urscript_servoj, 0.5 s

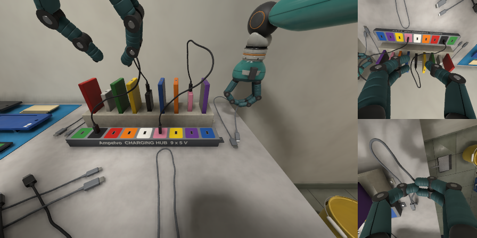R joints 80 42 -71 60 85 -82 135, 587 -213 66, 0 0 -100, -20 -98 0, 0, tips 0 -6 130, 12 4 131, -12 4 131. L joints 92 55 -63 130 75 -96 3, 408 102 246, 43 0 -91, -1 100 -1, 31, tips 0 25 145, 12 -23 147, -12 -24 147. Torso joints 484. Base. Head 0 33. Camera 197 0 260, 84 0 -54, 0 -100 0
servoj([1.3992, 0.7259, -1.2370, 1.0419, 1.4782, -1.4309, 2.3608]) # right
rq_move(255) # right
set_thumb([0.000, -0.006, 0.130]) # right
set_index([0.012, 0.004, 0.131]) # right
set_middle([-0.012, 0.004, 0.131]) # right
servoj([1.6007, 0.9657, -1.0957, 2.2665, 1.3161, -1.6678, 0.0553]) # left
rq_move(192) # left
set_thumb([0.000, 0.025, 0.145]) # left
set_index([0.012, -0.023, 0.147]) # left
set_middle([-0.012, -0.024, 0.147]) # left
set_torso([0.484])
set_base([0.000, 0.000, 0.0000])
set_head([-0.0011, 0.5758])

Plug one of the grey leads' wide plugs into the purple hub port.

servoj([1.4041, 0.7280, -1.2339, 1.0431, 1.4817, -1.4395, 2.3597]) # right
set_thumb([0.000, 0.002, 0.125]) # right
set_index([0.012, -0.003, 0.127]) # right
set_middle([-0.012, -0.003, 0.127]) # right
rq_move(191) # left
set_index([0.012, -0.024, 0.147]) # left
set_head([-0.0021, 0.5754])
